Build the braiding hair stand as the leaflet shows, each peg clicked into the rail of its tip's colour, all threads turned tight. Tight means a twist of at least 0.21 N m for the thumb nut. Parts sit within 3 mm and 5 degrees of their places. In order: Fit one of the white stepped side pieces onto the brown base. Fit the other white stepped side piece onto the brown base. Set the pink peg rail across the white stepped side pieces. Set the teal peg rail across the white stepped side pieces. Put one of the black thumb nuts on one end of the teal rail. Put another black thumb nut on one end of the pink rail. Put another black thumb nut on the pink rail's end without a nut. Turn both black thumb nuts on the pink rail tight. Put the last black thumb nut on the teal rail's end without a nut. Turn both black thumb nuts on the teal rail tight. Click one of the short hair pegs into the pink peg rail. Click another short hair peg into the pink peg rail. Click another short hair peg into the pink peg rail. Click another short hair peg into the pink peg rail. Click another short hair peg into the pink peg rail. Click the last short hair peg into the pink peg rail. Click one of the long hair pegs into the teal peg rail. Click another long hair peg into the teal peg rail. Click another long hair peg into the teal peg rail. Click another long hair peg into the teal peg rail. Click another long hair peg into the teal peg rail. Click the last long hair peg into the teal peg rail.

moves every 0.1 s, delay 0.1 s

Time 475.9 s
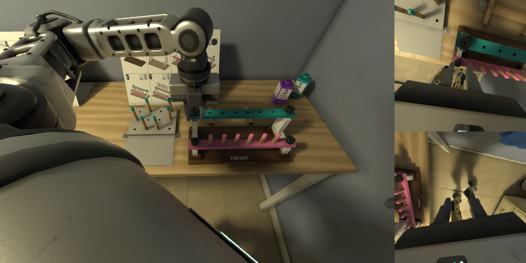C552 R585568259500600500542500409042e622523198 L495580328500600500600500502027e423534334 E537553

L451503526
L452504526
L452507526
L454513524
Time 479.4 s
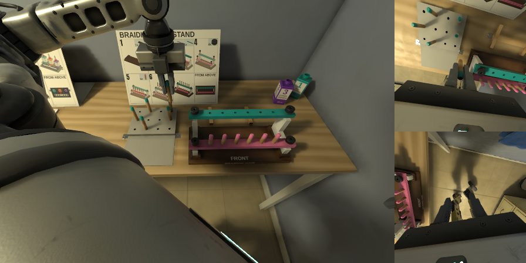C552 R585568259500600500542500409042e622523198 L485570344500600500600500502012e419530332 E537553

L557496497
L557499497
L557501496
L557501496
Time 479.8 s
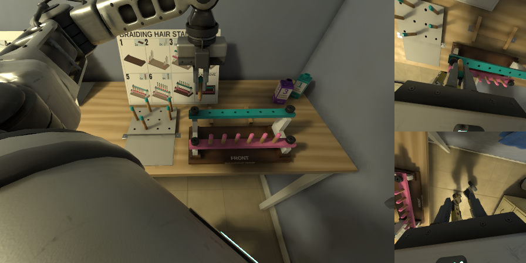C552 R585568259500600500542500409042e621523198 L510568343499600500600501502012e443531341 E537553

L557501497
L557501497
L557502497
L557502496
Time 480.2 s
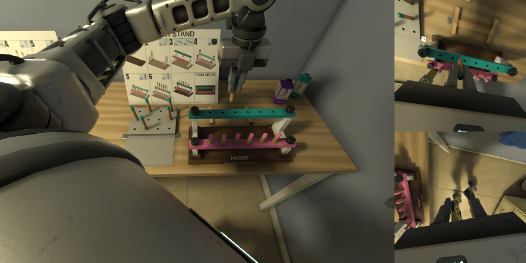C552 R585568259500600500542500409042e621523198 L534569341499600499600501502012e468531342 E537553

L556501497e551492489
L553502497
L547504498
L533510499
